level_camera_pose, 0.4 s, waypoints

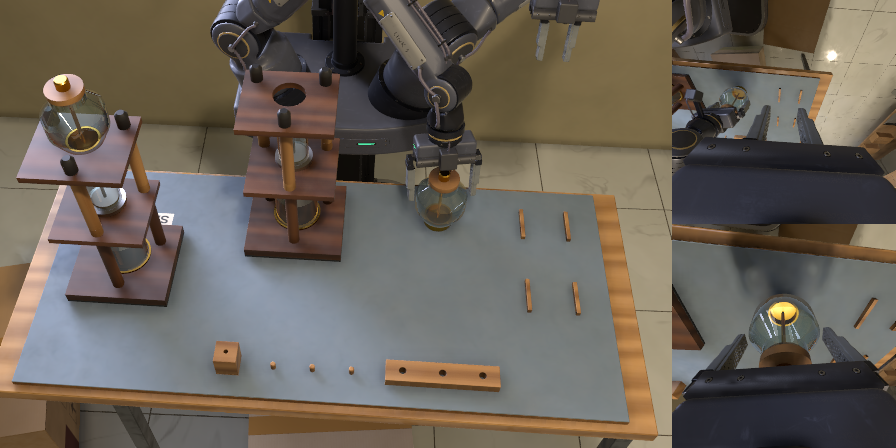R 201 1173 961, 3 97 -26, 99 0 10, 110. L 398 963 1116, -2 97 -26, 100 1 -8, 38. Base. Camera 1280, 0 80 60, 100 0 0
R550793490503597474599500510110 L600741529498597474600501492038 B500500500

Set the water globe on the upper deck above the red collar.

R550796490503597474599500510110
